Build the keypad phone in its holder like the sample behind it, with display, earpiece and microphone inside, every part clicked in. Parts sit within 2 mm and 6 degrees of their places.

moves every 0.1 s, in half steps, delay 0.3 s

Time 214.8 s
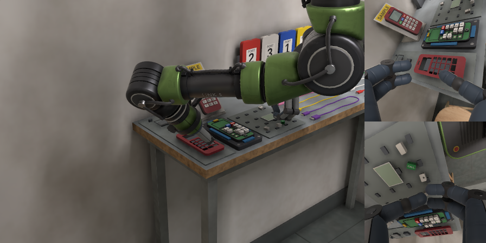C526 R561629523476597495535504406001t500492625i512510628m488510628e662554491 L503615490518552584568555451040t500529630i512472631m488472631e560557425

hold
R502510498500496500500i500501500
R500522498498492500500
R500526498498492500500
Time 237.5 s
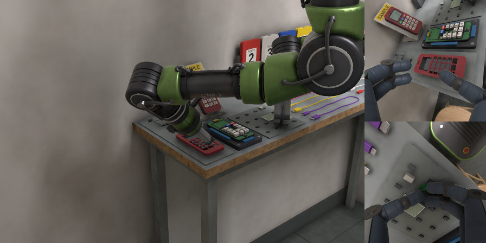C526 R565635530501600506484506402002t500489630i512511632m488507630e644557495 L503615490518552584568555451040t500529630i512472631m488472631e560557425

R490480492504550530500
R482482488502576538500
R474482486496596542500
R468484486488606540500
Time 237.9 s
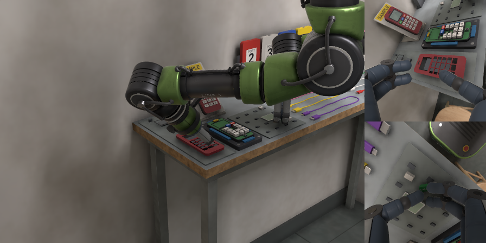C526 R565633530499600506479506402003t500490630i512511632m488507630e644557495 L503615490518552584568555451040t500529630i512472631m488472631e560557425

R466486484482608538500
R466488484476606534500
R464488484472606532500
R464490484468604528500
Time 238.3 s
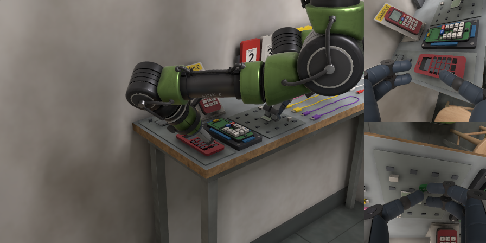C526 R560630528479597511433493426003t500490630i512511632m488507630e644557495 L503615490518552584568555451040t500529630i512472631m488472631e560557425

R464492484464604526500
R464492484460602522500
R464494484458602520500
R462494484456602518500
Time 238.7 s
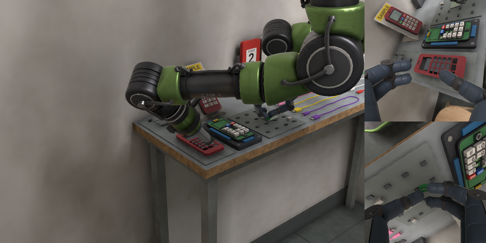C526 R553628525466593513406467492003t500490630i512511632m488507630e637557496 L503615490518552584568555451040t500529630i512472631m488472631e560557425

R464494484456602514500
R462494484454602510500
R462496484452602506500
R462496484452602502500
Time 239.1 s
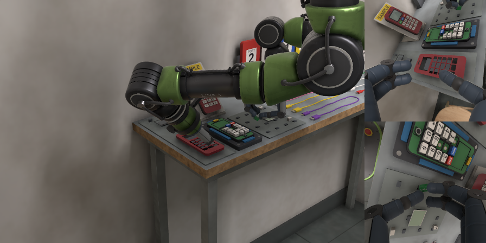C526 R547627522463592512421462548003t500490630i512511632m488507630e634557497 L503615490518552584568555451040t500529630i512472631m488472631e560557425

R462498484454602500500
R462498484456604496500
R462498482458604492500
R462498482460606486500
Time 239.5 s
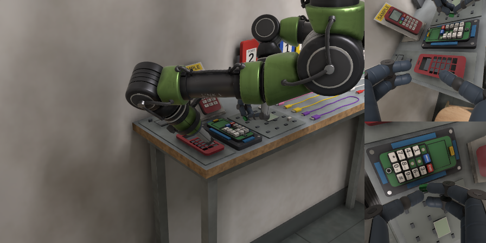C526 R540627520466594509468480593003t500490630i512511632m488507630e632557499 L503615490518552584568555451040t500529630i512472631m488472631e560557425

R462500482462608482500
R462502484464608476500
R462504484468606470500
R466502486476588470500
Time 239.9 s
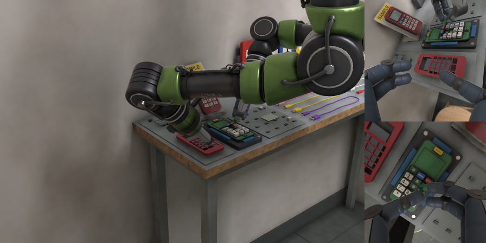C526 R533626517475597503530504595003t500490630i512511632m488507630e630557499 L503615490518552584568555451040t500529630i512472631m488472631e560557425

R474502488484566472500
R486500492492538482500
hold
hold
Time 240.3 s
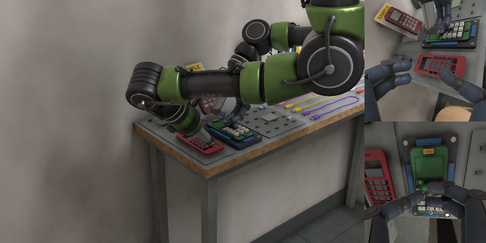C526 R526627514492600495581510558003t500490630i512511632m488507630e625556500 L503615490518552584568555451040t500529630i512472631m488472631e560557425

hold
hold
hold
hold
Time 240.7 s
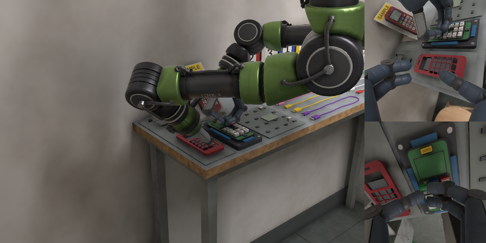C526 R524628513499600492590505543003t500490630i512511632m488507630e622556501 L503615490518552584568555451040t500529630i512472631m488472631e560557425

R502506500500498500500
R504512500500496500500
R502514500
R502510500t500502499i500497499
Rt500501500i500499500
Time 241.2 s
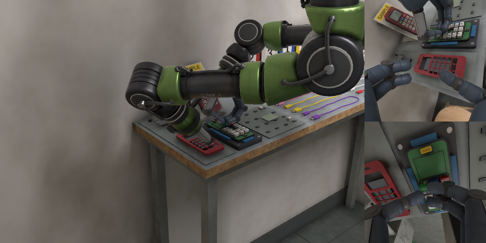C526 R525628513499600492590505544003t500490630i512511632m488507630e622556501 L503615490518552584568555451040t500529630i512472631m488472631e560557425

Rt500499500i500501500m500501500
Rt500497500i500502500m500503500
Rt500496500i500504500m500504500
Rt500495500i500505500m500505500
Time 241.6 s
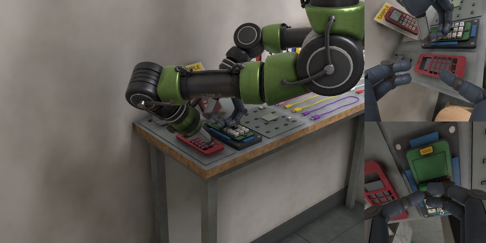C526 R525630513499600492589505545003t500489630i512511632m488507630e621555501 L503615490518552584568555451040t500529630i512472631m488472631e560557425

Rt500497500i500505500
Ri500504501m500502500
Rt500496499i500506500m500504500
R502492498t500488500i500515500m500513501
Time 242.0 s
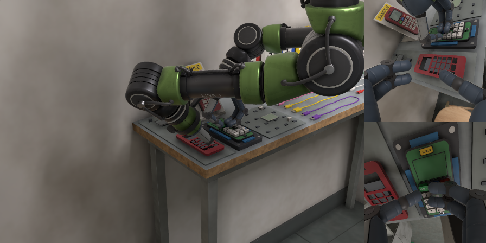C526 R525630513499600492589505545010t500486630i512513631m488511630e621555501 L503615490518552584568555451040t500529630i512472631m488472631e560557425

R504486500t500487500i500518499m500514501
R512480508506500498500i500510499
R522480516510500498500i500501500
R526484520512500498500i500497500
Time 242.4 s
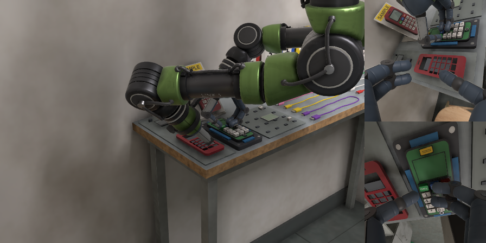C526 R525630513499600492589504545022t500480630i512521631m488517630e621555501 L503615490518552584568555451040t500529630i512472631m488472631e560557425

R526490520512500500500
R518494514
hold
hold
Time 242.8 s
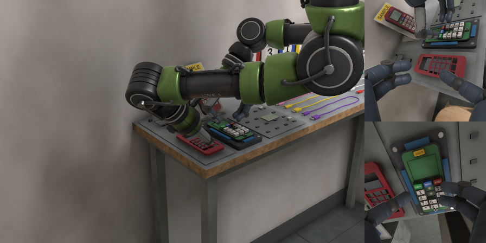C526 R527627515500600497589502545041t500471630i512529631m488527631e624556500 L503615490518552584568555451040t500529630i512472631m488472631e560557425

hold
R504512500
R508522500
R508526500
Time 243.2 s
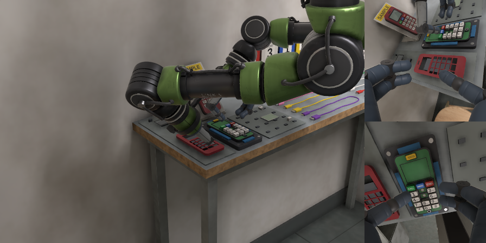C526 R529626517500600500589500545041t500470630i512528631m488527631e626556500 L503615490518552584568555451040t500529630i512472631m488472631e560557425

R506526500
R502528500
R502534500
hold
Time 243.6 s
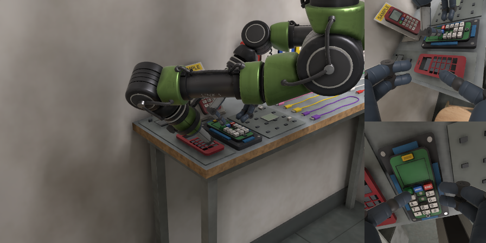C526 R530630518500600500589500545040t500470630i512528631m488527631e626556500 L503615490518552584568555451040t500529630i512472631m488472631e560557425

R508530502
Rt500495505
hold
Rt500493507
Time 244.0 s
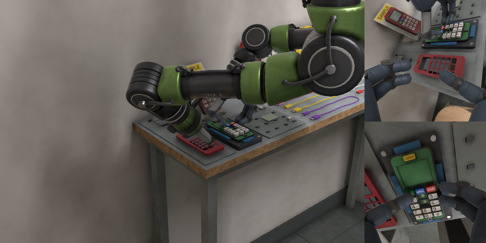C526 R529631517497600500589502545037t500474626i512528631m488527631e626556500 L503615489518551584568555452040t500529630i512472631m488472631e560557425

R510520504
R510500504t500492508
R508480504t500491508
R506470502
R502466500
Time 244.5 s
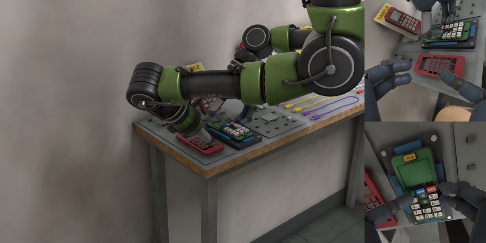C526 R529631517497600499589503546037t500474626i512528631m488527631e626556500 L503615490518551584568555451040t500529630i512472631m488472631e560557425

R502474498t500502498
Rt500504496
R504494498t500504496
hold
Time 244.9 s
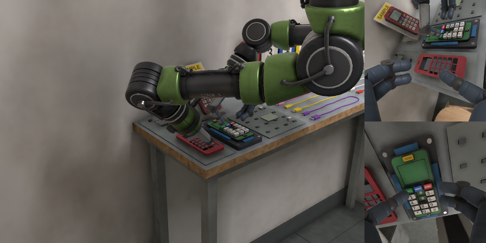C526 R530627518499600500589501545045t500466634i512528631m488527631e627556500 L503615490518552584568554451040t500529630i512472631m488472631e560557425

Rt500501499
R500500500
Re496494502 L502500500e496494502
Re494484502 Le494486502
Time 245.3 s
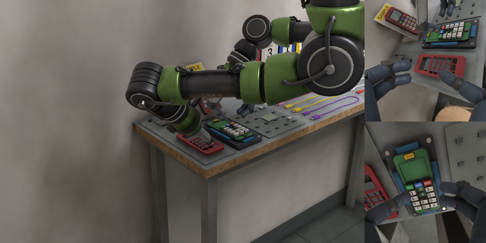C526 R530625518500600500589500545041t500470630i512528631m488527631e627556499 L503615490518552584568555451040t500529630i512472631m488472631e560557425

Re494474502 Le492476502
Re494472502 Le492474502
hold
hold
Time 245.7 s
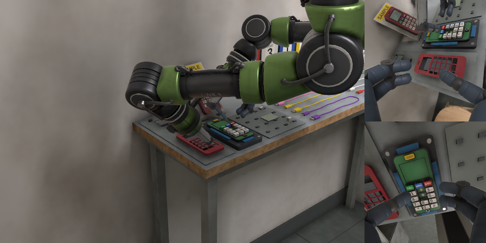C526 R530625518500600500589500545040t500471630i512528631m488527631e627555500 L503615490518552584568554451040t500529630i512472631m488472631e560556425

hold
hold
R516494518496478496500t500505500i500495500m500495500
R530490540492452494500t500512500i500488500m500488500
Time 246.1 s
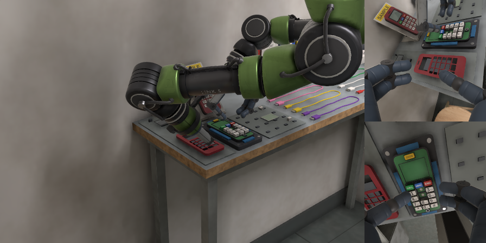C526 R530626518500600500589500545040t500471630i512528631m488527631e626552500 L503615490518552584568555451040t500529630i512472631m488472631e559552425

R544490564488426490500t500512500i500488500m500488500
R552492578488410488500t500503499i500497499m500497499
R556496584488402484500t500513492i500490495m500490495
R558498586488398482500t500503498i500497499m500497499
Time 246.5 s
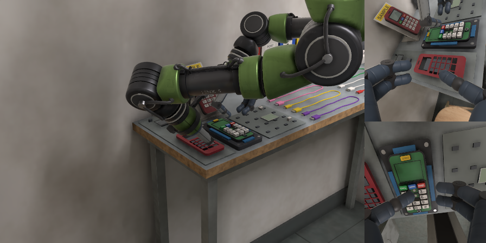C526 R534625523504600497576499564022t500480630i512519631m488518631e623551503 L503615490518552584568555451040t500529630i512472631m488472631e559553425

R560502586492398480500t500511495i500491497m500491497 L502498498
R560506584496396478500t500497504i500501502m500502502
R562512582500396476500t500503500i500497500m500497500
R558516578502400476500t500495504i500503502m500504502e436456542
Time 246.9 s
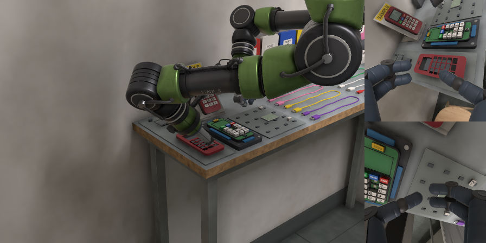C526 R544625538515599496527500596007t500488625i512513628m488512628e611547513 L503615490518552584568554451040t500529630i512472631m488472631e559553425

R548518564502418480500i500502502
R534516546504440486500
R520512524504464492500
hold
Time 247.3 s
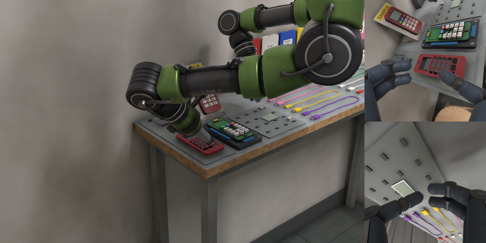C526 R553627551525597507474500597008t500487628i512513629m488512629e603542519 L503615490518552584568555451040t500529630i512472631m488472631e559552425

R504500502
hold
hold
R504510500502502500500
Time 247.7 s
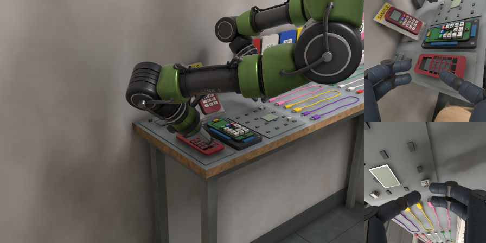C526 R556629555527595514454500589012t500485629i512514631m488515630e599539521 L503615490518552584568555451040t500529630i512472631m488472631e559552425

R506520502502504502500
R506524502
R506522502
R504516500
Rt500504500i500496500m500496500
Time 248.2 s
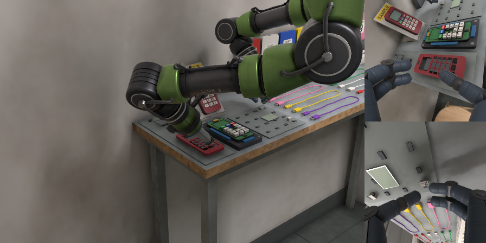C526 R556631556527595515455499589012t500485629i512514631m488515630e598539522 L503615490518552584568555451040t500529630i512472631m488472631e559552425

R502502500t500505500i500495500
Rt500505500i500495500m500496500
Rt500505500i500495500m500496500
Rt500499500i500499500m500496501
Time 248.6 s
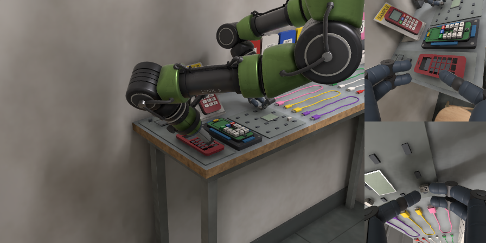C526 R557634556527595514456499590011t500486629i512513631m488514630e597538523 L503615490518552584568555451040t500529630i512472631m488472631e559552425

Rt500500499i500500499m500496500
Rt500500499m500495500
Rt500503499i500498499m500500499
R502498498
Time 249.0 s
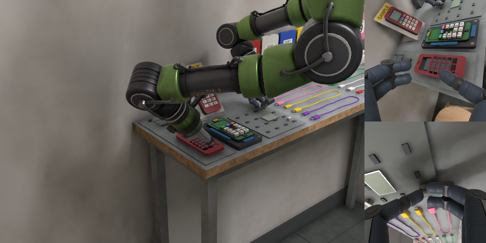C526 R557634556527595515456499590004t500489630i512510631m488508631e597538523 L503615490518552584568555451040t500529630i512472631m488472631e559552425

R502490498
R500484494502496504500
R490478480506480516500
R482474462510460530500
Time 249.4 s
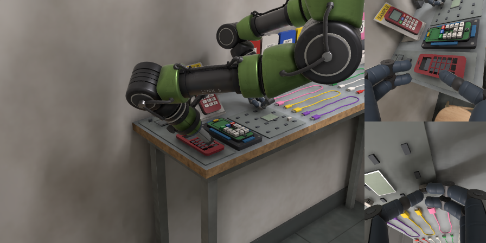C526 R557634556527595515456499590002t500489630i512510631m488507630e597538523 L503615490518552584568555451040t500529630i512472631m488472631e559552425

R468472440512434536500i500499500
R458472422514416536500
R446478412514402526500
R442484408514398514500
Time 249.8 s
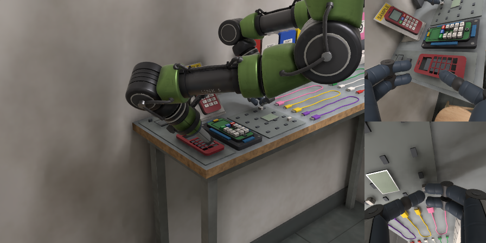C526 R554631554517597519447493585000t500491629i512508630m488508630e604543516 L503615490518552584568554451040t500529630i512472631m488472631e559552425

R438490408510398498500
R436496408504398486500t500501500
R434498410496398472500
R434502410490400460500
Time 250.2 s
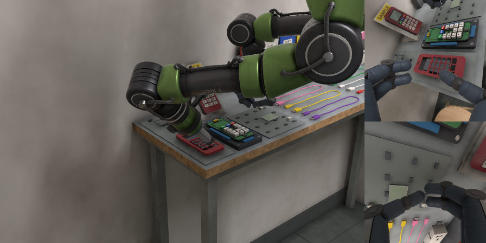C526 R545627539487595528414475544000t500491629i512508630m488508630e616549504 L503615490518552584568555451040t500529630i512472631m488472631e559552425

R444502424486414456500m500499500
R458504442484436460500i500499500
R476502468486462472500
R492500486
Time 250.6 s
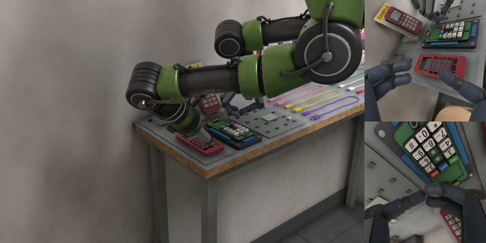C526 R532627522488598516403492478000t500492629i512508630m488508630e601544499 L503615490518552584568555451040t500529630i512472631m488472631e559552425

hold
hold
R504498500500500500500
R502500498
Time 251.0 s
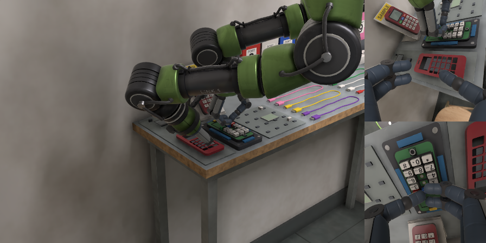C526 R528628516501600508410504457000t500492629i512507630m488507630e591539499 L503615490518552584568554451040t500529630i512472631m488472631e559552425

hold
hold
hold
L502500500
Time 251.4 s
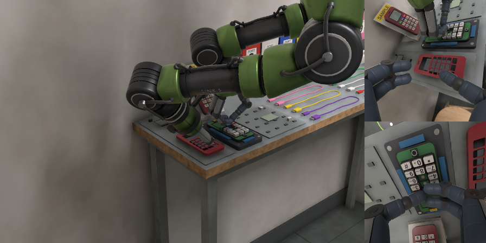C526 R528628516501600508410505456000t500492629i512507630m488507630e591539499 L503615490518552584568555451040t500529630i512472631m488472631e559552425

Re492484500 Le494490502
Re488476502 L502498500e494484502
R502498500 Le494482502
hold
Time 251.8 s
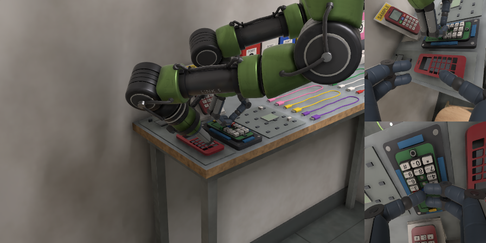C526 R528628516501600508410505456000t500492629i512507630m488507630e591539499 L503616490518552584568555451040t500529630i512472631m488472631e559552425

hold
hold
hold
R518494520506522510500
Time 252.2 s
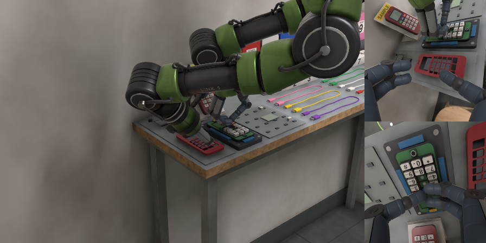C526 R528628516501600508410505457000t500492629i512507630m488507630e589535499 L503615490518552584568554451040t500529630i512472631m488472631e558549425

R534490540510546520500t500497500i500503500m500503500
R552488564514574526500t500494501i500506501m500506501
R562490578514590526500t500493501i500507501m500507501
R566494586512598520500i500505500 L504498500
R568498588508602514500
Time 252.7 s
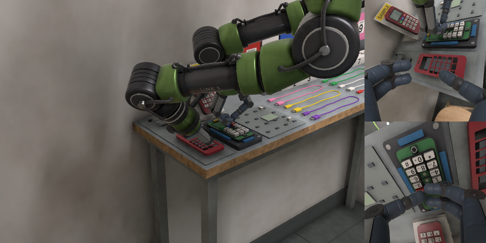C526 R530627518498599511406501467000t500492629i512507630m488507630e594538500 L503615490518552584568554451040t500529630i512472631m488472631e558549425

R564500588506602506500
R564504590504602498500i500501500
R564508590502602488500
R560512588500600480500
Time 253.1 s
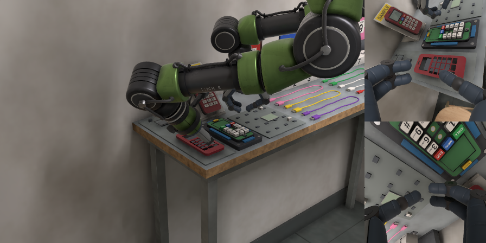C526 R540626533494598521403489522012t500485630i512514631m488514631e606543504 L503615490518552584568555451040t500529630i512472631m488472631e558549425

R548514572498582478500
R536512552498560480500
R522508528498534486500
hold
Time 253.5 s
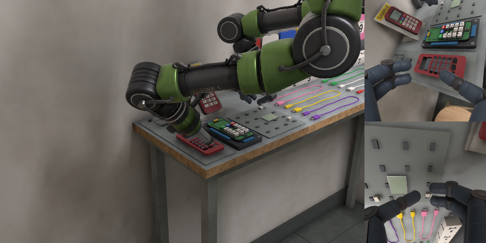C526 R551628549512597521434492574013t500485630i512514631m488514631e605542513 L503615490518552584568555451040t500529630i512472631m488472631e558549425

hold
hold
hold
R506494502486504518500
